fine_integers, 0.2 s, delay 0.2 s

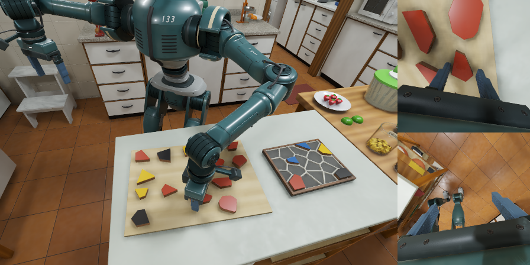R 385 -263 1082, 0 0 -100, 0 -100 0, 110. L 522 351 909, 0 0 -100, 100 5 0, 53. Base. Camera 792 432 1441, -68 -24 -69, -37 93 5
38530,-26319,108176,31416,-2,-5,11000,52173,35056,90872,-21621,-22749,-56,5303,0,0,0

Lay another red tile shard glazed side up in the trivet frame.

38527,-26325,108176,31416,-3,-3,11000,52156,35048,90884,-21632,-22756,-61,4755,-17,3,2
